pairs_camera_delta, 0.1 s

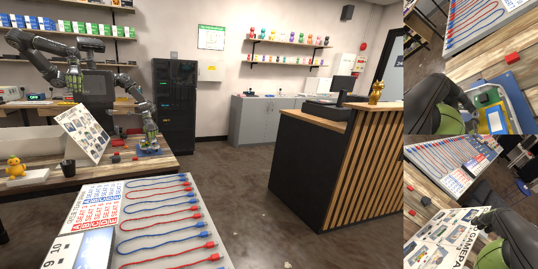R -715 -264 1106, -4 95 32, 41 31 -86, 96, tips 15 -12 123, 21 106 124, 4 106 125, -13 107 122, -28 104 102. L -334 41 1198, -4 94 33, -56 -30 77, 0, tips 12 -37 123, 16 -58 124, 7 -44 65, -10 -41 58, -21 -41 53. Base. Camera 1244, 4 -95 -32

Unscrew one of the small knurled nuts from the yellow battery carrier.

R: position x=-1 y=+0 z=+0 rotation rx=+0.0 ry=+0.0 rz=-0.1 | L: position x=-1 y=-1 z=+0 rotation rx=+0.4 ry=-16.5 rz=-6.0 thumb thumb_x=+1 thumb_y=-4 thumb_z=-1 index index_x=+1 index_y=+4 index_z=-1 ring ring_x=+0 ring_y=+0 ring_z=-1 little little_x=+0 little_y=+0 little_z=+0 | base forward=+0 left=+0 turn_left=+0.0
